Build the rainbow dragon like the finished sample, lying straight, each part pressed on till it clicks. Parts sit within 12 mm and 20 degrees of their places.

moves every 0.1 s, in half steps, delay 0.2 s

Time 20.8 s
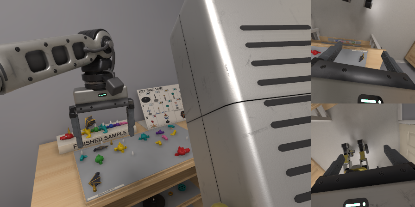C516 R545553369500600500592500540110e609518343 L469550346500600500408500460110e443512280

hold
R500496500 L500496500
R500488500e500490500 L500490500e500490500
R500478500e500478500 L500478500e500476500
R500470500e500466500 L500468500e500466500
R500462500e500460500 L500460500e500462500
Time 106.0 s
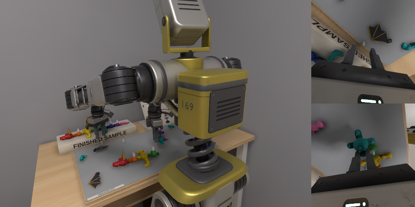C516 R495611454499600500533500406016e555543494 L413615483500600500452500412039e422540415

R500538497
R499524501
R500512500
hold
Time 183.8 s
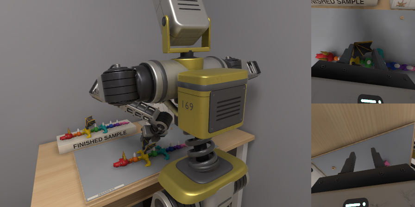C516 R555612501500600499543500410044e618527482 L483605452461569561590516540051e441536431

hold
hold
hold
L501504501499500499500
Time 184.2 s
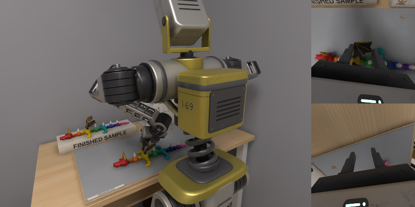C516 R555612501500600499543500410044e618527482 L483607452462569562591517538051e440536431

L503508500
L501508499
L500506500
L501504501
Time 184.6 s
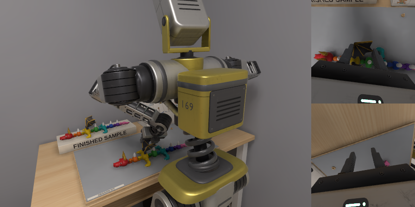C516 R555612501500600499543500410044e618527482 L483608452462569561591517538051e440537431

hold
hold
L500500500
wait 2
L500502500499500501527
hold
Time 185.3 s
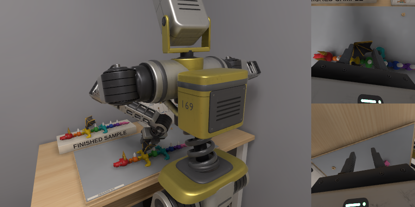C516 R555612501500600499543500410044e618527482 L483608452462569561591517538051e441537431

L500500500
hold
hold
hold
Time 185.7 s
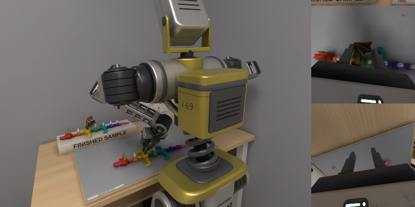C516 R555612501500600499543500410044e618527482 L483609452462570561591518538063e441537431

L501498499
L505490493
L508486485496500496460e502482506
L500494479471496483460e467464489
L489506478447490470460e427462463
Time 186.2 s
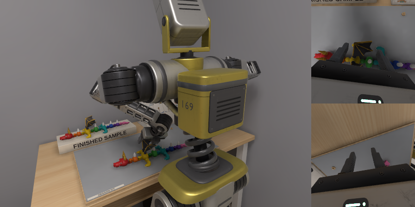C516 R555612501500600499543500410044e618527482 L483608452462570561591517538078e441537431

L484512476435488459462e414466445
L487510477433488455500
L489510478436488455500
L491512481443490457500
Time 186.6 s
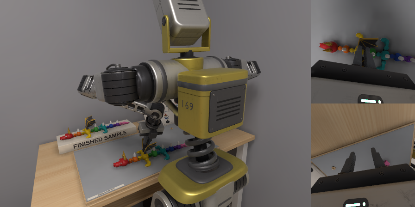C516 R555612501500600499543500410044e618527482 L482608447476592531592512538000e429530424

L495518488464494471500
L499524493485498489500
L502522496
L499516499
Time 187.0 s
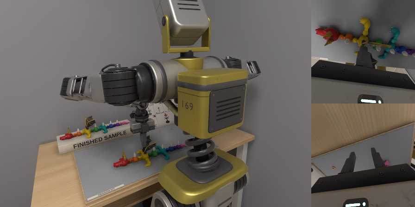C516 R555612501500600499543500410044e618527482 L480611443504600491591500542000e419531415

L497508500500500500500
hold
hold
L499510499
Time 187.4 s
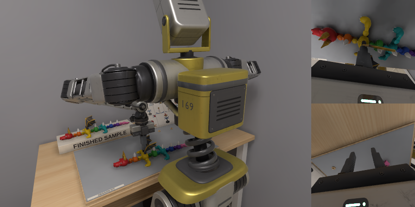C516 R555612501500600500543500410044e618527482 L480614443505599490591500542000e419533414

L499514499
L499516499
hold
hold
L499518499
